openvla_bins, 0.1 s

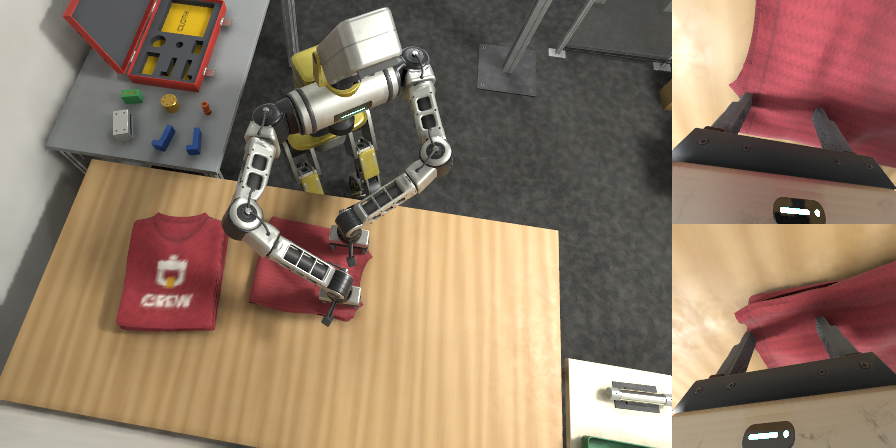R 14 230 1308, 3 38 93, -99 -14 9, 84. L 41 76 1370, 2 38 93, -99 -14 8, 84. Base. Camera 2104, 1 -37 -93

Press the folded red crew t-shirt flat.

130 128 128 128 127 128 204 130 129 128 128 128 128 204 128 128 128
